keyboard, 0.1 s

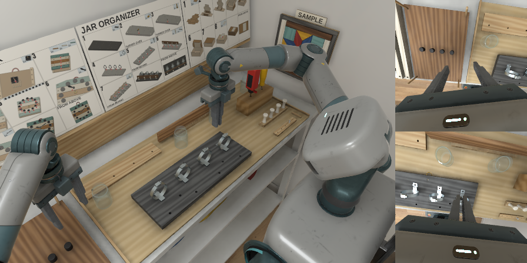R 71 727 831, 1 100 0, 71 -1 70, 8. L -346 702 434, 0 100 0, 51 0 86, 77. Base. Camera 887, 0 68 73, 100 0 0

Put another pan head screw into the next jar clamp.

R> a12 f12 s15 x8
